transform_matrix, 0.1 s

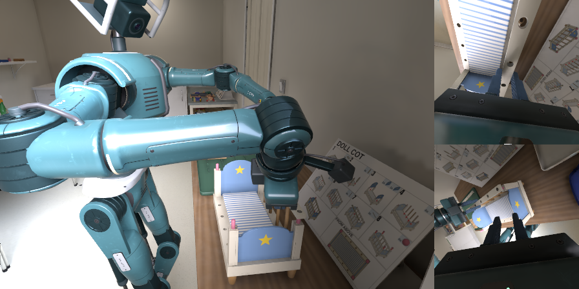R 461 -384 1094, 17 56 -81, -7 -82 -57, 25. L 509 -138 1001, 4 -25 -97, 99 16 0, 21. Base. Camera 360 -794 1352, -4 94 -35, 100 4 0
right matrix: 0.983 -0.074 0.168 0.461 -0.156 -0.816 0.556 -0.384 0.096 -0.573 -0.814 1.094; gripper: 0.025
left matrix: -0.153 0.988 0.037 0.509 0.955 0.157 -0.253 -0.138 -0.255 -0.003 -0.967 1.001; gripper: 0.021
base: 0.000 0.000 0.000

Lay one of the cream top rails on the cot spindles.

right matrix: 0.983 -0.074 0.168 0.461 -0.156 -0.816 0.556 -0.384 0.096 -0.573 -0.814 1.095
left matrix: -0.152 0.988 0.039 0.509 0.954 0.157 -0.255 -0.138 -0.258 -0.002 -0.966 0.990; gripper: 0.000
